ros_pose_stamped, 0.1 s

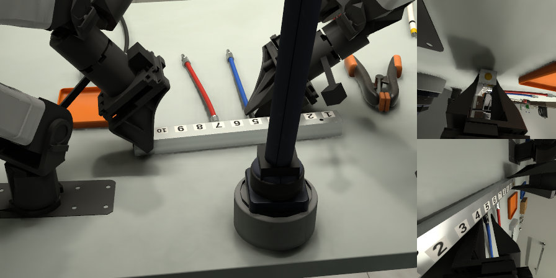R 215 3 21, -9 83 -55, -8 54 84, 18. L 164 165 17, 7 -62 -78, 99 12 0, 30. Camera -638 103 578, 82 -3 -58, -4 -100 -1
right_pose: {position: {x: 0.2150, y: 0.0032, z: 0.0207}, orientation: {x: 0.055, y: -0.878, z: -0.474, w: 0.022}}
right_gripper: {position: 0.0183}
left_pose: {position: {x: 0.1637, y: 0.1647, z: 0.0173}, orientation: {x: 0.626, y: 0.705, z: -0.221, w: 0.249}}
left_gripper: {position: 0.0299}

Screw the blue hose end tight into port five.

right_pose: {position: {x: 0.2157, y: 0.0027, z: 0.0197}, orientation: {x: 0.056, y: -0.895, z: -0.443, w: 0.017}}
right_gripper: {position: 0.0005}
left_gripper: {position: 0.0199}
